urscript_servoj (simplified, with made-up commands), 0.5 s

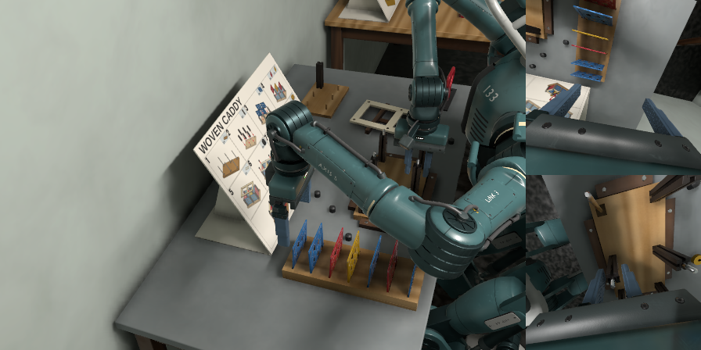R joints 128 -1 -112 122 -63 55 16, 246 39 85, 0 0 -100, 100 0 0, 30. L joints 130 70 -113 98 105 -103 27, 418 399 215, 0 0 -100, 0 100 0, 110. Torso joints 279. Base. Camera 141 1118 954, 32 -70 -63, -93 -36 -8
right: servoj([2.2419, -0.0182, -1.9531, 2.1213, -1.0977, 0.9513, 0.2836])
right: rq_move(186)
left: servoj([2.2718, 1.2179, -1.9652, 1.7053, 1.8381, -1.8059, 0.4719])
left: rq_move(0)
set_torso([0.279])
set_base([0.000, 0.000, 0.0000])

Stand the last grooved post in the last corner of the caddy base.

right: servoj([2.3221, 0.1851, -1.8251, 2.0819, -0.9286, 1.1808, 0.1005])
left: servoj([2.2721, 1.2168, -1.9649, 1.7047, 1.8385, -1.8065, 0.4723])
